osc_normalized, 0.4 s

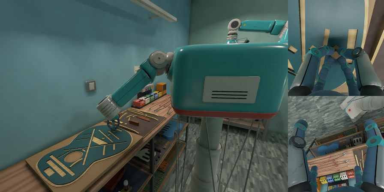R 371 -196 535, 0 0 -100, 0 100 0, 126, tips 0 -73 123, 72 0 123, 0 72 123, -72 0 123. L 161 602 65, 0 0 -100, 94 33 0, 12, tips 0 13 123, 13 0 123, 0 -13 123, -12 0 123. Base. Camera -662 253 556, 95 14 -28, 14 -99 -2

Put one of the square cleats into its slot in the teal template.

[0.000, 0.000, 0.000, 0.000, 0.000, 0.000, -1.00, 0.000, 0.000, 0.000, 0.000, 0.000, 0.000, 0.000, 0.000, 0.000, 0.000, 0.000, 0.000, -0.005, 0.002, -0.062, 0.000, 0.000, 0.000, 1.00, 0.000, 0.000, 0.000, 0.000, 0.000, 0.000, 0.000, 0.000, 0.000, 0.000, 0.000, 0.000, 0.000, 0.000, 0.000]
